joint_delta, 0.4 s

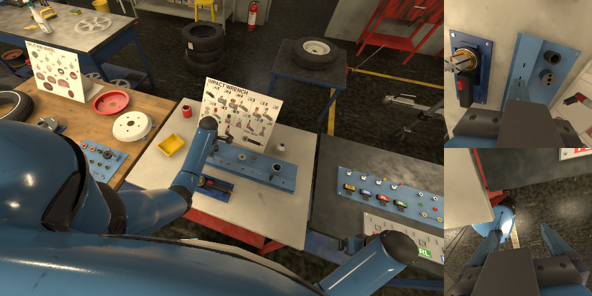R joints 36 -12 124 0 -112 -36, 292 -366 985, 0 0 -100, 0 -100 0, 94. L joints 3 17 82 0 -98 90, 536 249 934, 0 0 -100, 100 6 0, 2. Torso joints 819. Base. Camera 91 35 1733, 52 18 -83, 34 -94 1

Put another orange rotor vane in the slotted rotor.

R500500500500500500500 L527387750499360777499 B500500500
